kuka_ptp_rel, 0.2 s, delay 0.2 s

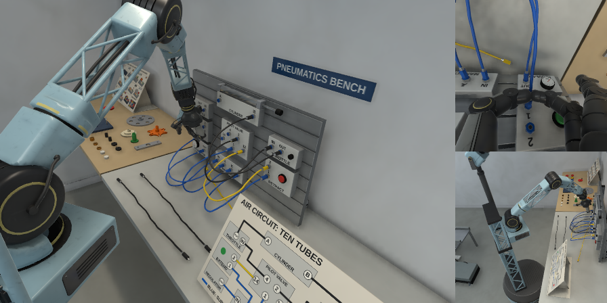R joints 10 52 20 86 -41 28 -27, 917 23 163, 36 -5 -93, 46 88 13, 0, tips 0 -11 160, 30 95 176, 0 8 162, -30 95 177. Torso joints 603. Base. Camera -202 -471 769, 84 25 -49, 31 -95 5

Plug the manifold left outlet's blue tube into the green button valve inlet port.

PTP_REL {A1 -0.48, A2 -0.72, A3 -0.45, A4 1.25, A5 -0.16, A6 -0.62, A7 0.85}
SET_thumb({thumb_x 0.0, thumb_y -7.7, thumb_z 4.9})
SET_index({index_x 0.0, index_y 8.1, index_z -3.9})
SET_middle({middle_x 0.0, middle_y 9.5, middle_z 7.6})
SET_ring({ring_x 0.0, ring_y 8.3, ring_z -4.6})
SET_base({forward 0.2, left 0.0, turn_left -0.07})
